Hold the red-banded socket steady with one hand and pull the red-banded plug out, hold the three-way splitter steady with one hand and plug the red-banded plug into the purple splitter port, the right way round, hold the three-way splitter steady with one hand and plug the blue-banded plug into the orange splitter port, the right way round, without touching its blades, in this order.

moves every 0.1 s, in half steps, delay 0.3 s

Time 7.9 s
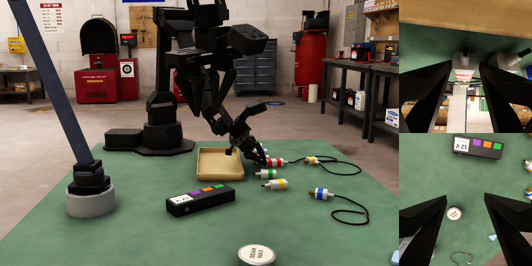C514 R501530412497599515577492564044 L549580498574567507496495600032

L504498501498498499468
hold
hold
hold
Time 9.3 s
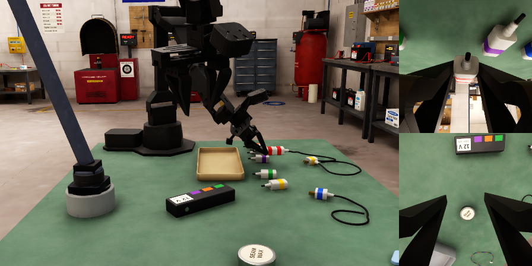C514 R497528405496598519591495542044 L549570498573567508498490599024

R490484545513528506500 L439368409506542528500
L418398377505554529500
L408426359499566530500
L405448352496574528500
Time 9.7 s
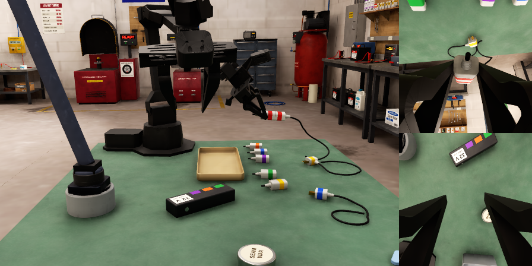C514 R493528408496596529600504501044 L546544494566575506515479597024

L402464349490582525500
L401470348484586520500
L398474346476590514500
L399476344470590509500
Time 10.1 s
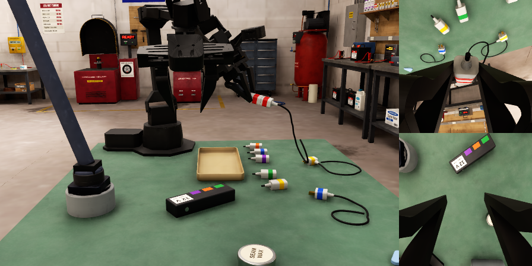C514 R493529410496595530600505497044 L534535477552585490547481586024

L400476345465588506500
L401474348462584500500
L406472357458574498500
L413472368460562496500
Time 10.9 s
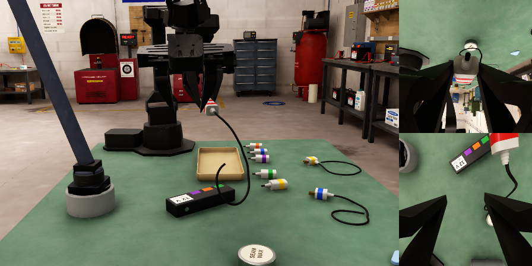C514 R493529410496595530600505497044 L502534431507579439599498510024

hold
hold
hold
hold
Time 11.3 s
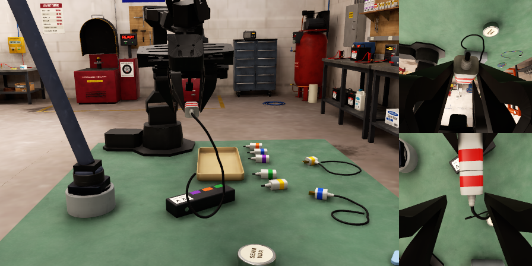C514 R493529410496595530600505497044 L497534423501574433600498499024

hold
hold
hold
hold
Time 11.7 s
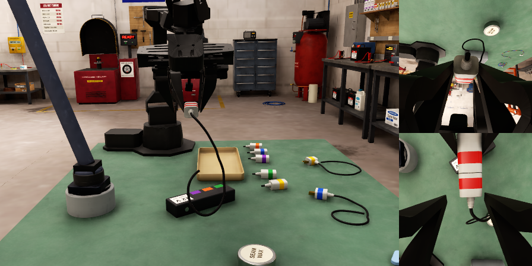C514 R493529410496595530600505497044 L497534423501574433600498499024

hold
hold
hold
hold
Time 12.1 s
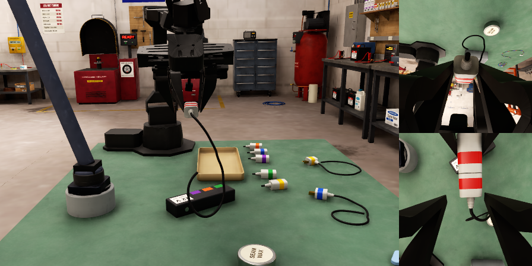C514 R493529410496595530600505497044 L497534423501574433600498499024

hold
hold
R510488510504502498500
R517492514502504497500
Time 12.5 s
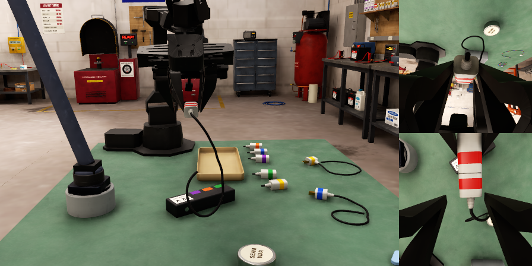C514 R493529410496595530600505497044 L497534423501574433600498499024

R516494518
R511494519
hold
hold
R500484510504500498500
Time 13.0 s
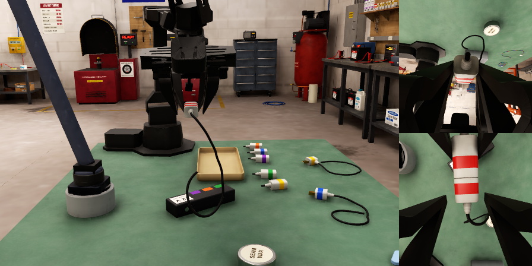C514 R494530411496596529600505496044 L497534423501574433600498499024

R498482509504500498460
R498482509504500498460
R498482509504500498460
hold
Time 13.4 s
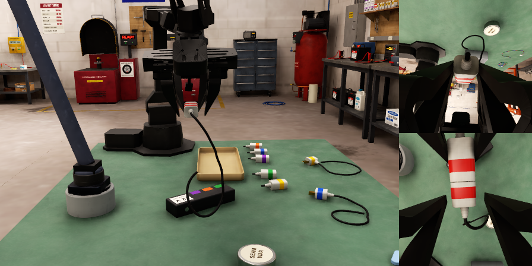C514 R495531412496596529600505495040 L497534423501574432600498499024

hold
hold
hold
hold
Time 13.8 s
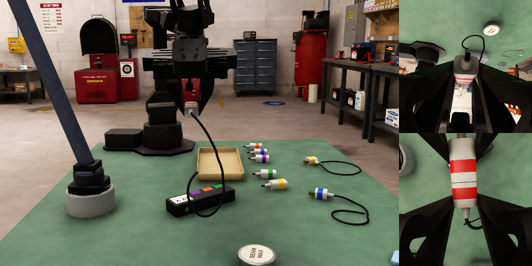C514 R495530412496596529600506495024 L497534423501574432600498499024

R506482489502502497500 L498476493494500498500
R512482471501504498500 L501478496
R517482460498506499500 L502480497496500499500
R521484448 L503482500
R527486440496508499500 L509484505498500499500
R534486435494510498500
R535488439494512498500
hold
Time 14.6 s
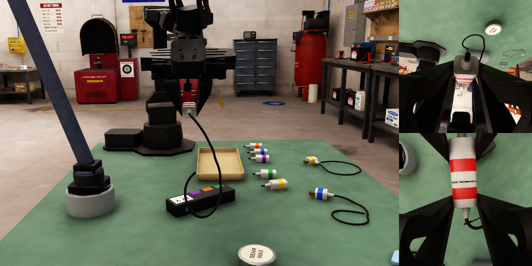C514 R494530410495596529600507496024 L496534422500573432600498498024

L506480499
hold
hold
hold
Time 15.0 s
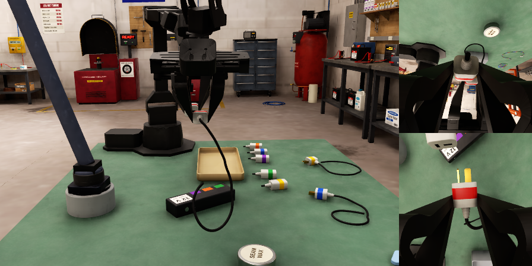C514 R498532403495597525599507490024 L497534423500574433600498498024

hold
hold
hold
hold
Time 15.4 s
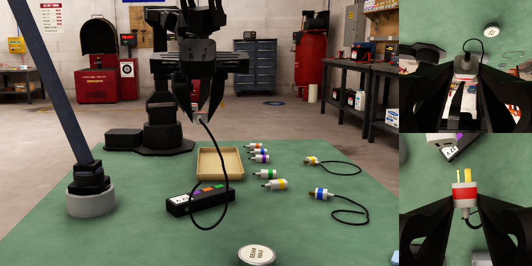C514 R498532403495597525599507490024 L497534423500575433600498498024

hold
hold
hold
hold
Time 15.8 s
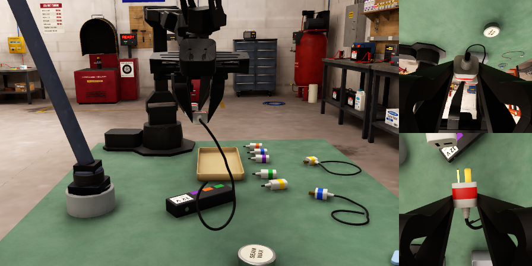C514 R498532403495597525599507490024 L497534423500575433600498498024

hold
hold
hold
hold
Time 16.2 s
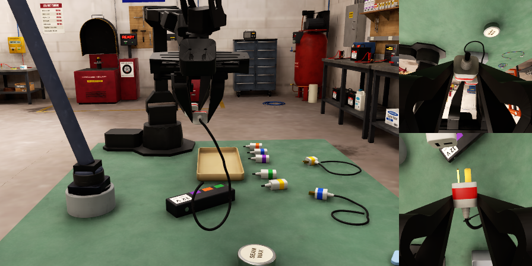C514 R498532403495597525599507490024 L497534423500575433600498498024

hold
hold
hold
hold
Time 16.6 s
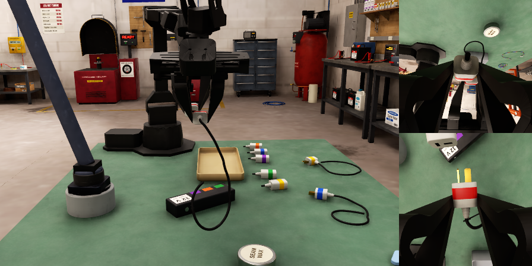C514 R498532403495597525599507490024 L497534423500575433600498498024

hold
hold
hold
hold
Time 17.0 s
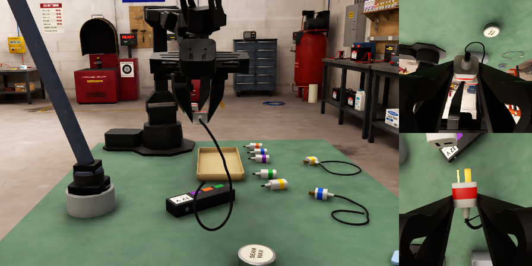C514 R498532403495597525599507490024 L497534423500575433600498498024

R499480489503488492500 L513482526496496499500
R501482483503476490500 L526486554499490502500
R509482482502460484500 L558496589509466505500
R520482485502448481500 L590504612521440509500
R526482490502440478500 L609516624531420509500
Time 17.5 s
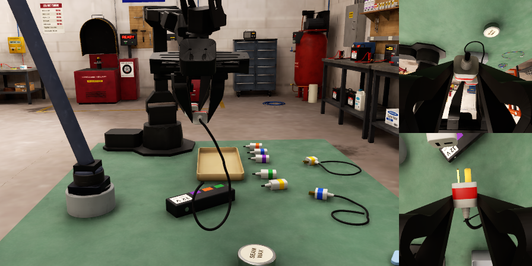C514 R498532403495597524600506493024 L497536425500575434600499499024

R530480498500436477500 L615524626533412506500
R532482505500436477500 L613528622534408499500
R531484506500436477500 L608532618531406494500
R529484508499436479500 L603530614526404487500
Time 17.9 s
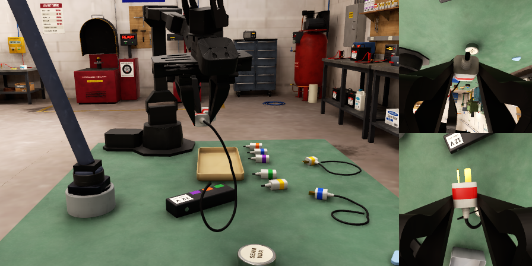C514 R499532401496597522598500519024 L507540438511582445597504525024

R529484508499436479500 L602532613520404480500
R529484508499436479500 L603534614515404474500
R529484508499434479500 L606538617510406467500
R528484509499434479500 L612544619504410460500
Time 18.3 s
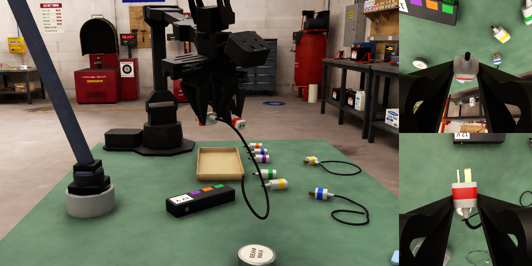C514 R503532401498598520584490554024 L524546457533590473571496570024

R525484510498434480500 L617552620496414453500
R523484510498434480500 L616568617490426451500
R520484510498434480500 L610582607487438452500
R520484510498434480500 L582594580488458460500
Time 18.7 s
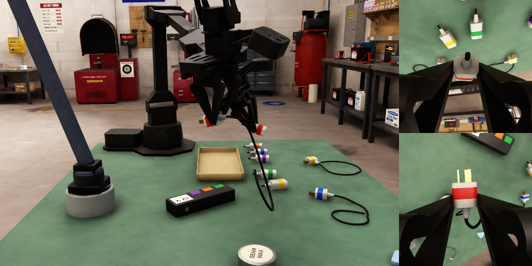C514 R507532402501599517552485584024 L541555477555583505516484597024

R519484512496432482500 L552598551491474470500
R519484515496432482500 L525588523494490482500
R518484516496432482500 L511574506497498490500
R515484517496432482500 L506550502
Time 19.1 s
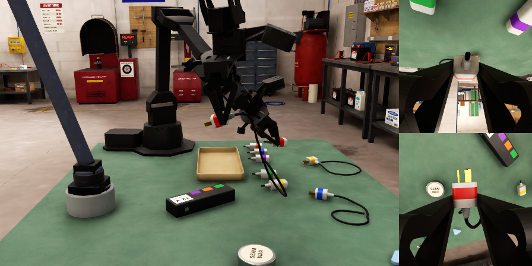C514 R509532403503599515521484596024 L556566492568570521479491597024

R515484517496432482500 L506532502
R514484518495432483500
R511484519495432483500 L504504501500500497516
R510484520495432483500 L503502502
